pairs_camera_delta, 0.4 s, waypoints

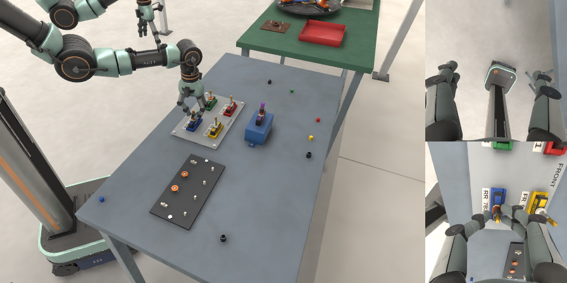R -72 -104 996, 1 71 70, 95 21 -22, 16, tips 0 -17 146, 12 16 147, -12 16 147. L -276 -456 1202, 1 71 70, 61 55 -57, 126, tips 0 75 145, 12 -74 147, -12 -74 147. Base. Camera 1512, 0 -71 -70

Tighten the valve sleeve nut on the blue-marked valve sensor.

R: position x=+0 y=+1 z=-1 rotation rx=-0.3 ry=-37.4 rz=-36.8 grip=-1 thumb thumb_x=+0 thumb_y=+0 thumb_z=-1 index index_x=+0 index_y=+0 index_z=+0 middle middle_x=+0 middle_y=+0 middle_z=+0 | L: position x=+1 y=+0 z=+0 rotation rx=-0.4 ry=+0.0 rz=+0.0 | base forward=+0 left=+0 turn_left=+0.0
